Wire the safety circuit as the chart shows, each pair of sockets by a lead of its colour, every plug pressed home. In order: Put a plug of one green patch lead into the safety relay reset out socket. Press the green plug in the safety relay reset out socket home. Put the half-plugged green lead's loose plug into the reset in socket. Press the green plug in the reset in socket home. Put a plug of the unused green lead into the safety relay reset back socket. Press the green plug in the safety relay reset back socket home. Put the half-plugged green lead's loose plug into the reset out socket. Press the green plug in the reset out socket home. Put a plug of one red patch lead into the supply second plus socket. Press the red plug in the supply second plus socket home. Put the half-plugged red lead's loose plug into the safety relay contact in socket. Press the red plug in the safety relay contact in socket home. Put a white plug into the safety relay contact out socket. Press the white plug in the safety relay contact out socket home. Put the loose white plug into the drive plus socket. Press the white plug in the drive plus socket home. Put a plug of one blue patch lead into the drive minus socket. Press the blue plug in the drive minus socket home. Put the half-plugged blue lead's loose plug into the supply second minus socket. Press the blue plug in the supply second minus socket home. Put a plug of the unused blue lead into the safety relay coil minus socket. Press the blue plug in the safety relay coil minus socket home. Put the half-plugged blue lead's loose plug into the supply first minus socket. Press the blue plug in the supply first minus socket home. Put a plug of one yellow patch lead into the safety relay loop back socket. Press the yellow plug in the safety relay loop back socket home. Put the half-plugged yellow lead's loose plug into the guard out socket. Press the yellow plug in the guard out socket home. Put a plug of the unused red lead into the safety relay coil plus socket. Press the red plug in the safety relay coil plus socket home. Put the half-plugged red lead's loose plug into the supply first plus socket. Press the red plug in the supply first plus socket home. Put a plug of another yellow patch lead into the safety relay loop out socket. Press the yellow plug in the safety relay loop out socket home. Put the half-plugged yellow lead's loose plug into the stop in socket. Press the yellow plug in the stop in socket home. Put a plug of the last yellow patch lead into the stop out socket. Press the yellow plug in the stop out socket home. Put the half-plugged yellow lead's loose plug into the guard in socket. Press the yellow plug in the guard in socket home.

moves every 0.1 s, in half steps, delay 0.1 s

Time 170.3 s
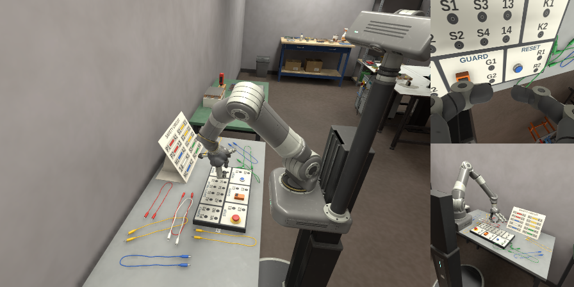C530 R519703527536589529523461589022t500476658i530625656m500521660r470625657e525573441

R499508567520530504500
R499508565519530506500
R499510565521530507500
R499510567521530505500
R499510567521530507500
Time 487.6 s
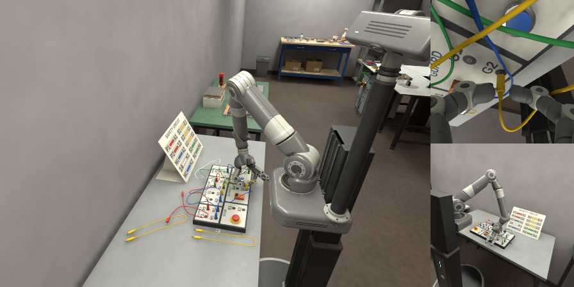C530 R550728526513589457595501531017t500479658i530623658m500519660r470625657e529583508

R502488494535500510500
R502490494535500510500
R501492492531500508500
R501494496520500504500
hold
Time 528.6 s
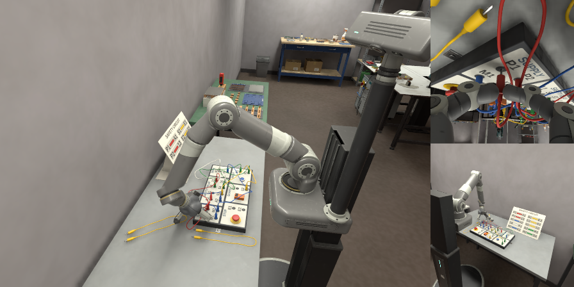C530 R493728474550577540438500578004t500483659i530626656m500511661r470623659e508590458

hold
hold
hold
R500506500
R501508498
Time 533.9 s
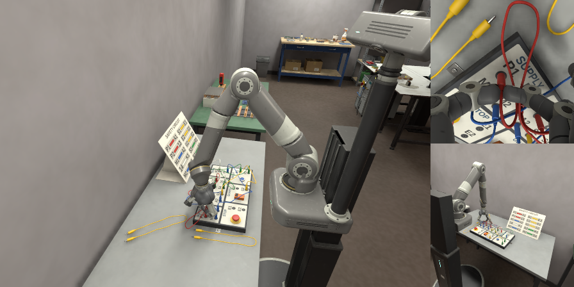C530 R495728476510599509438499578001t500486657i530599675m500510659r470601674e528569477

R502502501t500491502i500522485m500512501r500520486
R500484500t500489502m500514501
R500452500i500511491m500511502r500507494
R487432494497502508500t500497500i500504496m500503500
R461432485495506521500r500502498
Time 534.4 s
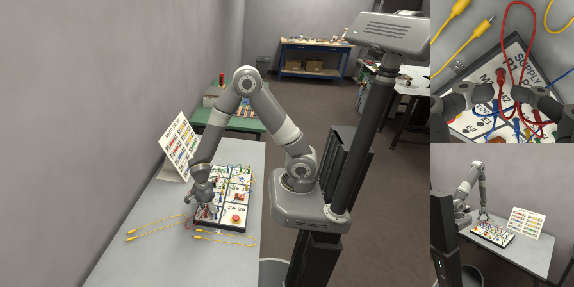C530 R494723476510599509438499578022t500476658i530622659m500522660r470623659e532566477

R436446478494508530500i500502498m500499500r500504496
R420466473492510529500i500503497
R412480468492510531500
R410488468491508533500i500505496
R412494468489508532500
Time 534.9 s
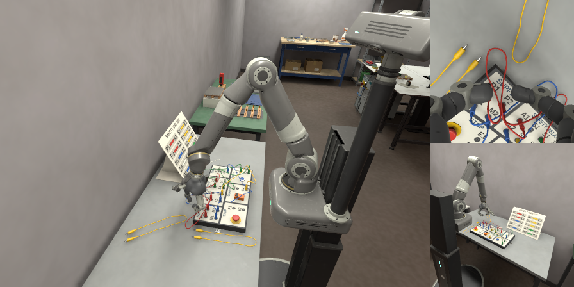C530 R476710469485599503445489583023t500476658i530621660m500522660r470622659e541560474

R409500469489508532500i500503497
R409508469489508532500
R410512468489508532500
R412516468489508532500
R413522469489508532500e444542439
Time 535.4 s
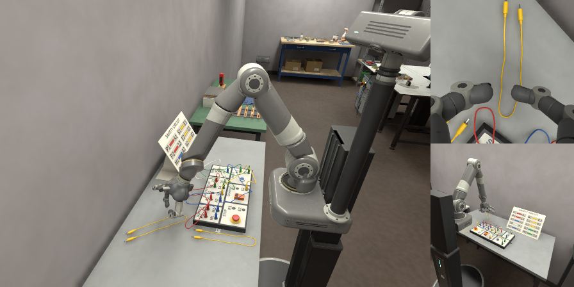C530 R450710460457590496456483588023t500476658i530625657m500522660r470622659e533564467

R413532471487508533500e439552442
R415540471487508533500e434564452
R424550475487508532500e432574464
R439558480488506530500
R460560489491504527500
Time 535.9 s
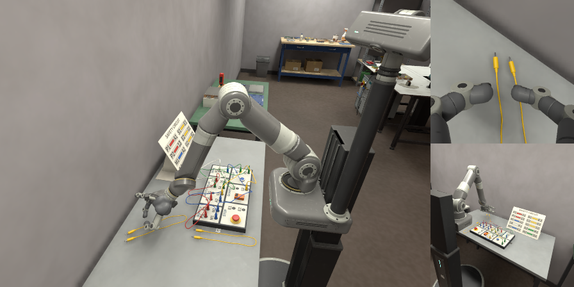C530 R426719451432573490468484593022t500476658i530625657m500522660r470622659e516580455

R479556493493504521500
R494540498494504513500
hold
R501504503499500502500
hold
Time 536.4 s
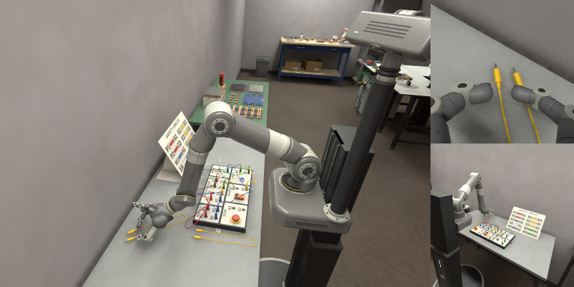C530 R420730449422561488473485595022t500476658i530625657m500522660r470622659e505594454

hold
hold
R487516496
R471532492
R467536491
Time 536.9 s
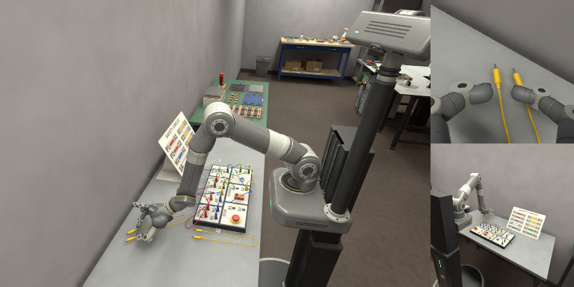C530 R419732449422561487473485595022t500476658i530625657m500522660r470622659e504596454

R473530493
R483522494
R487518496502500501500
R492514497
R498508499
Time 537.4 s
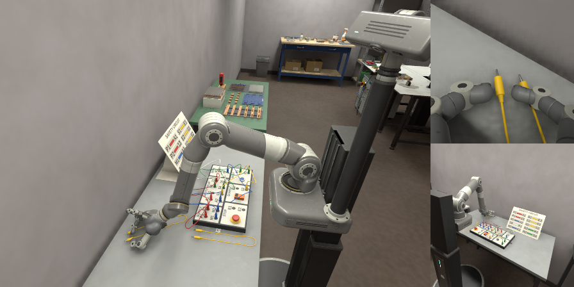C530 R412740447422561488473485595022t500476658i530625657m500522660r470622659e500605453

hold
R500506500
Rt500500501
hold
Rt500504501m500496500r500503497
Rm500495500
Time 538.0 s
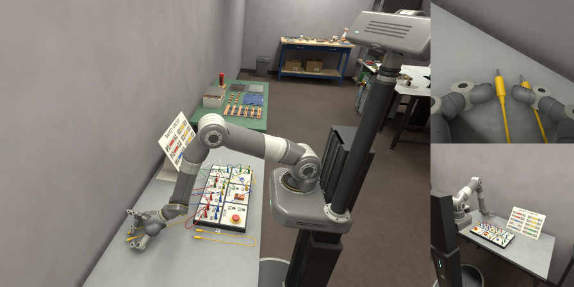C530 R411740446422561487473485595021t500477658i530625657m500521660r470622659e500606453

R499504502t500504500m500495500
Rt500504500m500495500
Rt500504500m500495500r500503497
Rm500495500
Rt500504500m500495500
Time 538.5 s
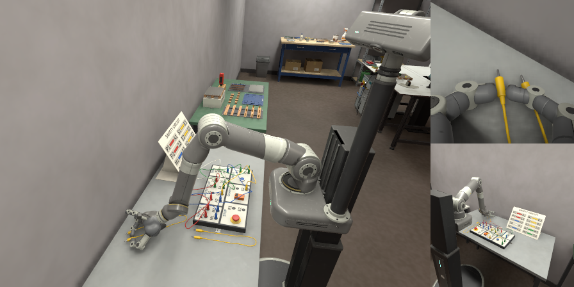C530 R411740446422561488473485595008t500482658i530625657m500513660r470622660e500606453

Rt500504500m500495500
Rt500500499m500499499
Rt500508494i500496503m500487491r500501499
Rt500516489i500493506m500474481r500498502
Rt500522484i500493506m500467473r500494505
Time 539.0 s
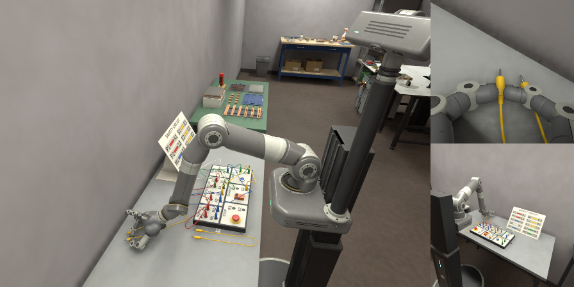C530 R411740447422561488473485595005t500483658i530622659m500511660r470621660e500606453

Ri500492506r500492506
R502498501t500524483i500492506m500466473r500491507e502498494
R502490501i500492506r500491507
R501476498i500492505m500466473
R500462500t500524482i500492505r500494504
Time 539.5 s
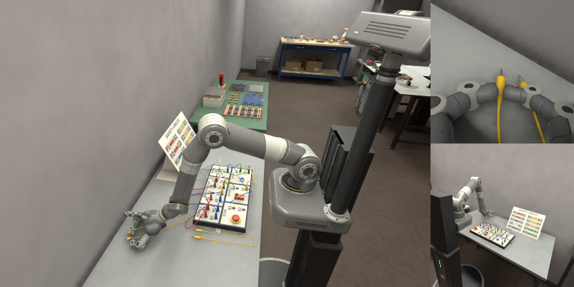C530 R411739447422561488473484595004t500483659i530611668m500511660r470613667e501605452

R500456500t500522484i500492505m500469476r500496503
R500458500t500519487i500492505m500473481r500494503
R500476500t500516489i500491504m500478485r500493504
Rt500512492i500492504m500482490
Rm500482489r500495503
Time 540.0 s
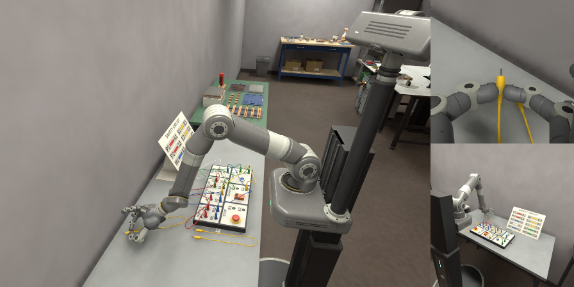C530 R412730447422561488473484595004t500483659i530597675m500511660r470603673e504597453

Ri500496502r500497501
R500498500i500498500r500499500
Ri500509495r500510494
Ri500522487r500521486
Ri500522487r500521485
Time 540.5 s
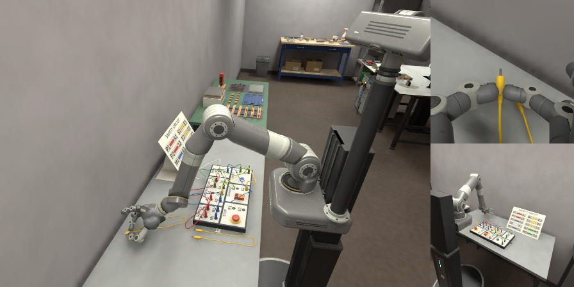C530 R411730447422561488473484595004t500483659i530598674m500511661r470605671e504597453

Ri500520486r500517486
Ri500514489
Ri500510492
hold
hold
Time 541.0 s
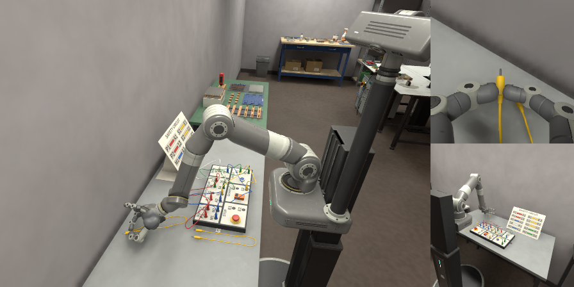C530 R411730447422561488473484595004t500483659i530626656m500511661r470626655e504597453

hold
hold
R505466504505500491500
R512434508511500480500
R527416520515498473500
R542418533517498470500
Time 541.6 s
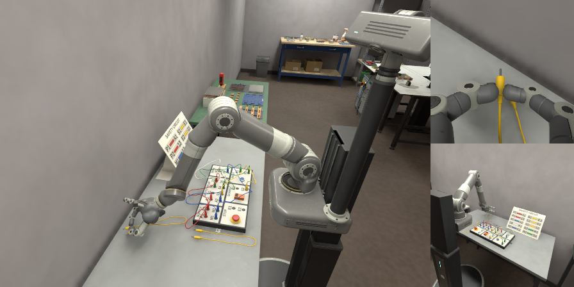C530 R415718449430571492471481594004t500483659i530626655m500511661r470626655e513584452

R552428545517498468500
R563438551517498468500
R568448555515498467500
R572458556516498465500
R573466560516498465500
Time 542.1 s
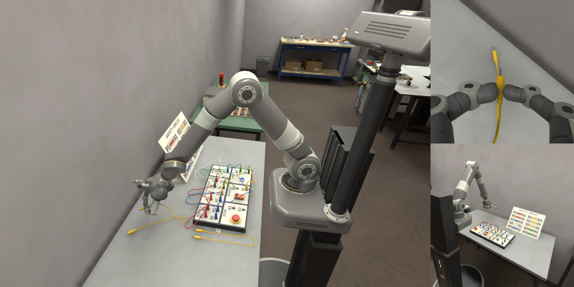C530 R432702463453588504463477590004t500483659i530626655m500511661r470626655e529566461

R575472559515496467500e537472534
R577478560515496467500e529480527
R576482562516498465500e522486516
R577488560516498465500
R577492560514496465500
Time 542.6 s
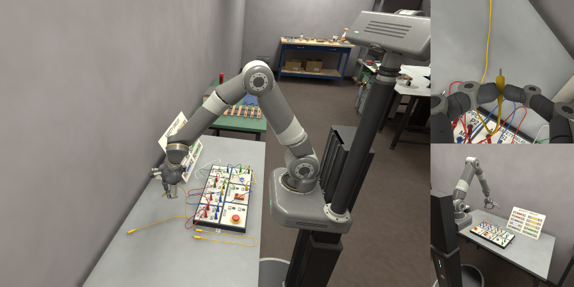C530 R452697478478596515454476586004t500483659i530626655m500511661r470626655e537561467

R578496562514496465500
R578500564513498467500
R578506562513498467500
R579510560514496465500
R577514560514496465500
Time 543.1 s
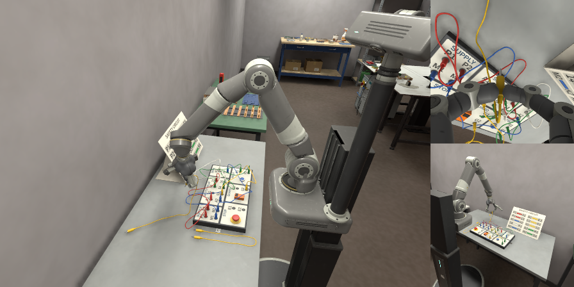C530 R476697497510595528443482581004t500483659i530626655m500511661r470626655e538561469

R575518559514498465500
R575526559512498464500
R573536558511498466500
R568550555511498466500
R557562544511496466500
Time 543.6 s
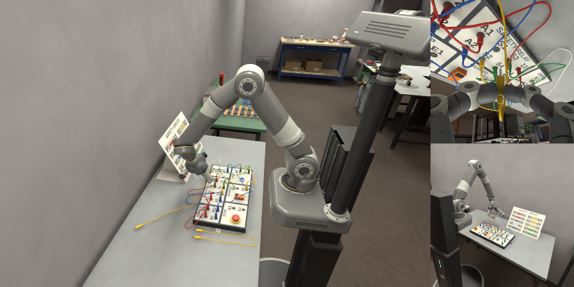C530 R495703512536585538438492578004t500483659i530626655m500511661r470626655e531566470

R533576526508498475500
R513582511507498485500e436568508
R503570503e453554507
R502550501
R501524498
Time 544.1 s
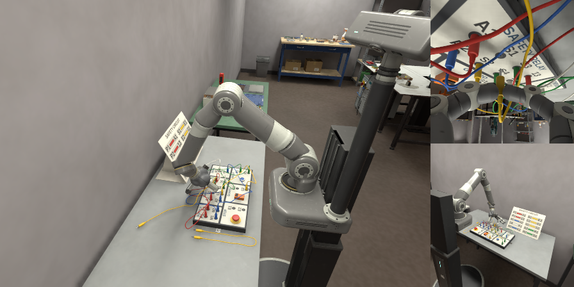C530 R502723517549576543436498577004t500483659i530626655m500511661r470626655e514583472

R501506498
hold
hold
R498502506
R497504509500502500500
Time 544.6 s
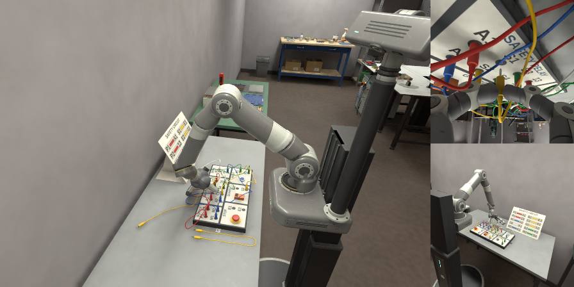C530 R502724517548576543436497577004t500483659i530626655m500511661r470626655e512585472

R500508506
R501510503
R500508500
R499504497
R500502494
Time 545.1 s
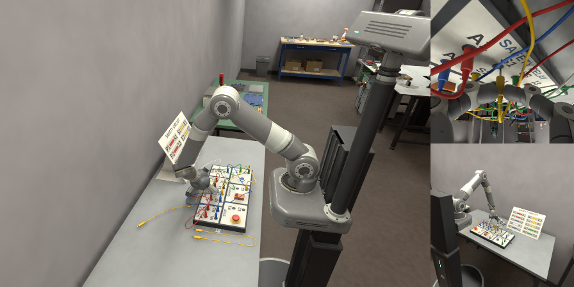C530 R502727518549576543437497577004t500483659i530626655m500511661r470626655e511586473

R502500488
R503500486
R502500488
R502500488
R502498488
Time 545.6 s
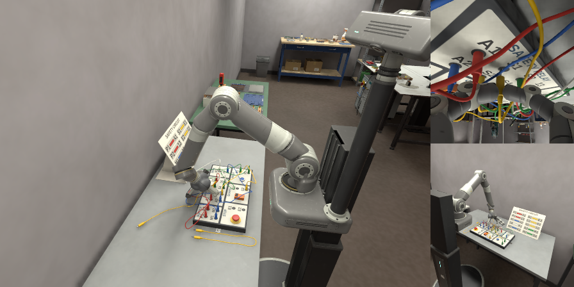C530 R502727515549576543436497577004t500483659i530626655m500511661r470626655e511586471

R501496496
R500494506
R497492516
R496492518
R498496512
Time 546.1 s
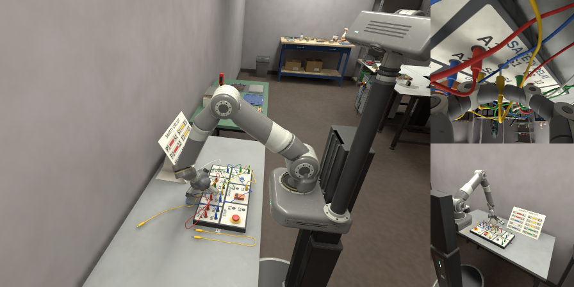C530 R502725516549576543436497577004t500483659i530626655m500511661r470626655e512585471

R501498504
hold
hold
R501502498501498498500
R501506498
R501508498
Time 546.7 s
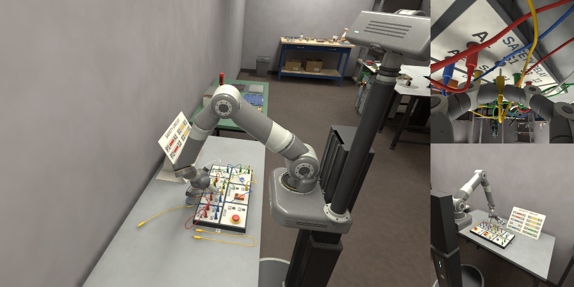C530 R502725517549576543436497577004t500483659i530626655m500511661r470626655e512585472

R500510500
R500510500
R500510500
R500510500
R500510500
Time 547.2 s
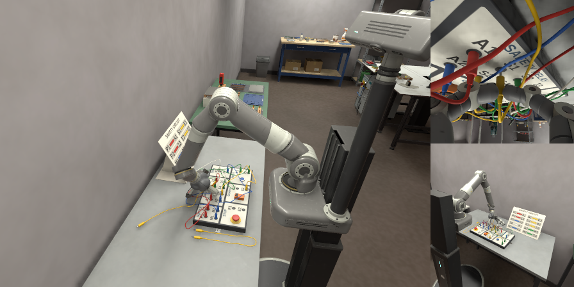C530 R502728517549575544436498577004t500483659i530626655m500511660r470626655e510588472

hold
hold
hold
R500504500
R500508500
